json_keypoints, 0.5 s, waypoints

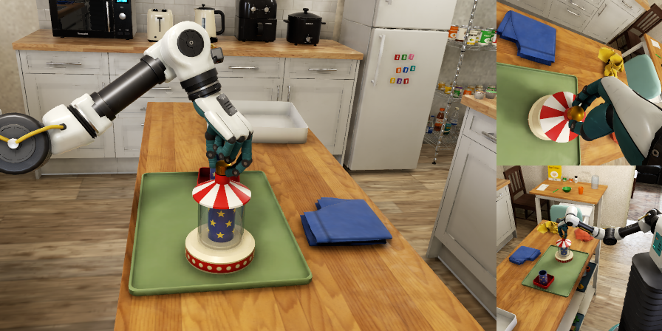R 521 -488 204, -8 15 -98, 51 -84 -17, 20, tips 15 28 124, 23 64 126, 6 63 125, -10 41 58, -21 41 53. Base. Camera 83 -1068 535, 59 69 -41, 77 -63 6
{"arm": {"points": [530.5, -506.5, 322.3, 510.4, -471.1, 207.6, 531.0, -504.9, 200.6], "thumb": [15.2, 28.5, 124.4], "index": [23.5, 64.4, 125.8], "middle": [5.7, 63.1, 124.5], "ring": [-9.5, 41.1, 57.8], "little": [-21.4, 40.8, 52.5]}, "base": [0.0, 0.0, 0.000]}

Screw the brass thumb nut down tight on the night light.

{"arm": {"points": [523.8, -508.3, 322.9, 519.3, -475.5, 206.9, 522.7, -500.1, 202.6], "thumb": [17.7, 43.0, 120.2], "index": [22.8, 56.9, 123.6], "middle": [6.3, 58.5, 122.8], "ring": [-10.5, 42.1, 55.8], "little": [-21.3, 41.2, 51.4]}, "base": [-0.1, 0.4, 0.000]}
